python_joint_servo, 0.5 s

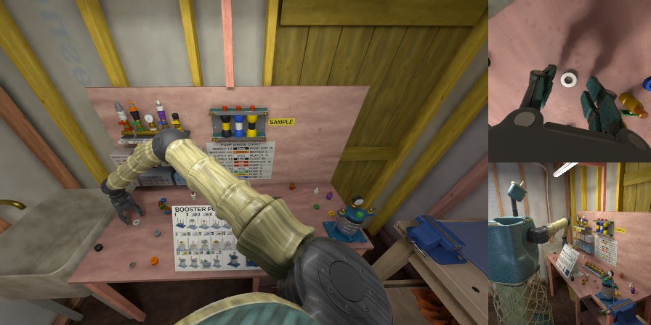R joints 99 7 33 58 -44 -53 30, 941 -89 57, -1 0 -100, 0 -100 0, 56. Torso joints 757. Base. Head -49 35. Camera 108 -67 822, 53 -62 -58, -76 -65 0
arm.servo_j([1.736, 0.122, 0.579, 1.019, -0.775, -0.926, 0.523])
arm.gripper.move(0.056)
torso.move(0.757)
base.move(0.000, 0.000, 0.000)
head.move(-0.859, 0.618)

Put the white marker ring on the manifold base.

arm.servo_j([1.698, 0.111, 0.562, 1.008, -0.775, -0.891, 0.524])
head.move(-0.858, 0.619)
